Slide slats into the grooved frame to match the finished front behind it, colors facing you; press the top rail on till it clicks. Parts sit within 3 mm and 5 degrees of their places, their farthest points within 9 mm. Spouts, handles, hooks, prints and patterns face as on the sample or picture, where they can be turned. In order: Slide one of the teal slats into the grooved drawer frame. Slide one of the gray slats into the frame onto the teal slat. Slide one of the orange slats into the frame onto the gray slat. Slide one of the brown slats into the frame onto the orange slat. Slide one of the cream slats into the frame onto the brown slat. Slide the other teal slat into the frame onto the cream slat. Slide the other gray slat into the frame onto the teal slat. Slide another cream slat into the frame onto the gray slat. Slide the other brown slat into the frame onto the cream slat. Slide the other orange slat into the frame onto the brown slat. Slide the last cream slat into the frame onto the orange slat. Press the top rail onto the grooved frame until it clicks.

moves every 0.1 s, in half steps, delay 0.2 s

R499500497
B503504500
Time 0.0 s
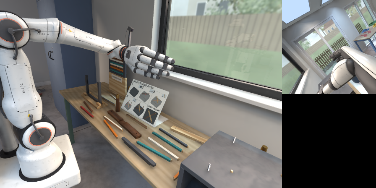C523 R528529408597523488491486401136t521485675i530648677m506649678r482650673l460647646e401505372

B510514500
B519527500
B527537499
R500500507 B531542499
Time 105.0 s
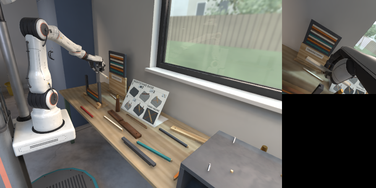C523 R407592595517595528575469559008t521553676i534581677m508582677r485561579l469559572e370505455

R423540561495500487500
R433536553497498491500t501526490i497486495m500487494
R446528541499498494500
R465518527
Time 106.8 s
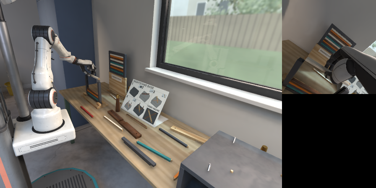C523 R384605615528593523570464561008t520552676i533581677m509582677r485561579l469559572e362514483

R501514498492508497500t502526490i498487495m499487494
R498518499492506497500
R499516497
R498508496500498500500
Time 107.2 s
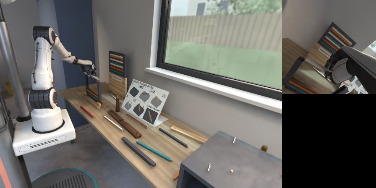C523 R384607615529594519572465560008t520553676i533581677m508582677r485561579l469559572e362515486

R496506495
R496502499
R495502504
R496502502503500502500
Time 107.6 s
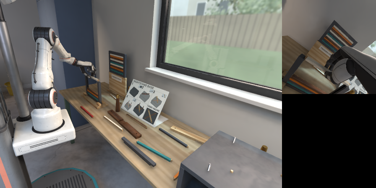C523 R383610614530594517572466561008t520553676i533581677m508582677r485561579l469559572e361516487

R500504500505500503500
R501502498505500503500
R499504497505500503500
R496504495
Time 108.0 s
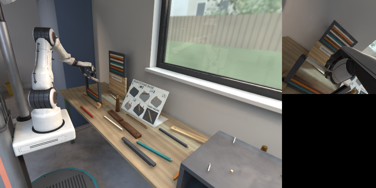C523 R383611615529594519572466560007t520553676i533581677m508582677r485561579l469559572e361516488

R494504491501502503500
R496502495497502505500i498486495m500486493
R499502494492502509500
R506502499487500515500
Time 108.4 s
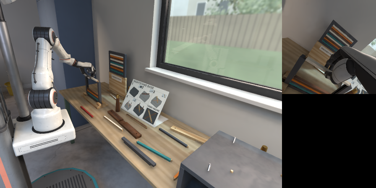C523 R382611615527594521573466559007t520553675i533581677m508582677r485561579l469559572e361515487

R509502504484498520500
R511500505481498521500
R509498504484500520500
R506498502491500513500
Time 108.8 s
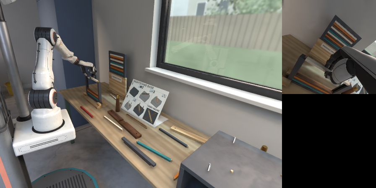C523 R383612615517598513576479561007t520553675i533581677m509583677r485561579l469559572e363516488

R503500499497500505500
hold
R499500497t502525491i498487495m499487494
hold
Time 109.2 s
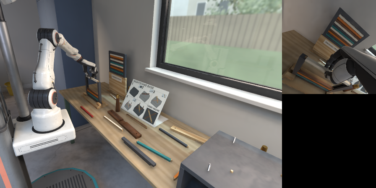C523 R383612615508600504578491562007t520553676i533581677m509582677r485561579l469559572e365517490

hold
R501504498
R501512498t502524491
R501524498
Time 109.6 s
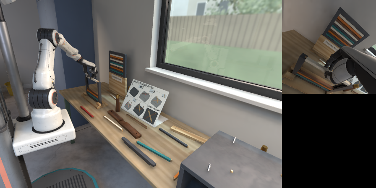C523 R383613615508600504578491562008t520553676i534581677m509582677r485561579l469559572e365517490

R499534497
R501546496i497488495m499488494
R501552498t502523491
R501556498
